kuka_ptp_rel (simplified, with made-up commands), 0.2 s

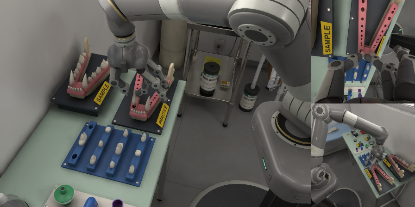R joints -34 39 -69 106 11 83 113, 511 -152 113, -13 1 -99, -99 8 13, 4, tips 0 -15 176, 30 94 176, 0 12 178, -30 94 176. Torso joints 705. Base. Camera 480 554 746, -4 -72 -70, -100 1 5

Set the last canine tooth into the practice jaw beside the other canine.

PTP_REL {A1 -2.47, A2 -1.17, A3 -1.93, A4 3.10, A5 3.21, A6 -4.67, A7 1.49}
GRIP(0.0)
